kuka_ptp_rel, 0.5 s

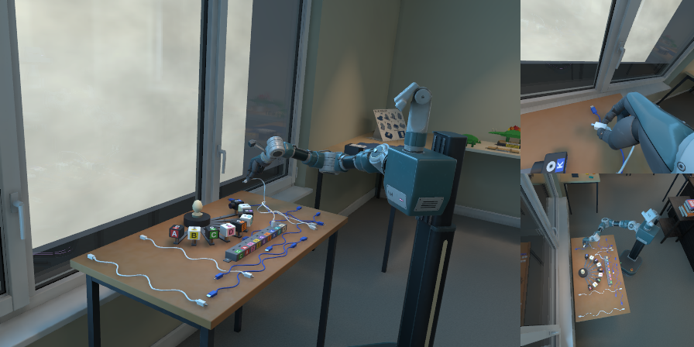R joints 36 68 -22 100 30 -99 104, 535 -516 145, 35 -4 -94, 0 -100 4, 0, tips 19 35 124, 17 57 126, 7 45 63, -10 43 56, -22 42 51. Torso joints 626. Base. Camera 1023 1411 714, -26 -93 -26, -97 25 7

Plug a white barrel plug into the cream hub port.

PTP_REL {A1 -2.25, A2 6.23, A3 1.07, A4 9.26, A5 11.85, A6 2.62, A7 -18.61}
GRIP(0.1)
SET_thumb({thumb_x 1.0, thumb_y -9.7, thumb_z 4.6})
SET_index({index_x -1.4, index_y 8.6, index_z 3.9})
